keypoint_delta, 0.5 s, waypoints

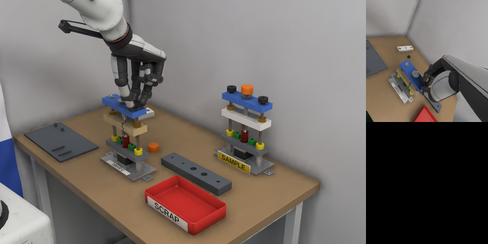R -127 432 1057, 0 100 -1, 44 0 90, 14, tips 21 51 176, 34 85 177, 8 86 177, -14 61 79, -31 59 72. Base. Camera 651, 0 42 91, 100 1 0

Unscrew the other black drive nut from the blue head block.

R503498500514501510483501491t499520493i498490497m500491496r500500500l501500500 B500500500
